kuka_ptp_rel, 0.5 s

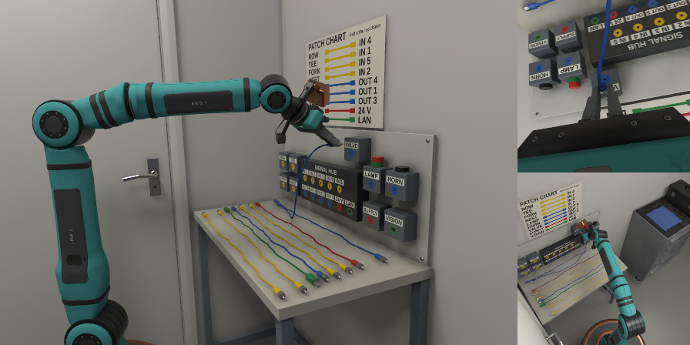R joints 25 -6 95 24 43 -30, 720 -239 306, 79 -7 -61, 9 100 0, 13. Camera 63 -1054 406, 45 88 -18, 89 -46 -3

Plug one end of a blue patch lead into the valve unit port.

GRIP(0.1)
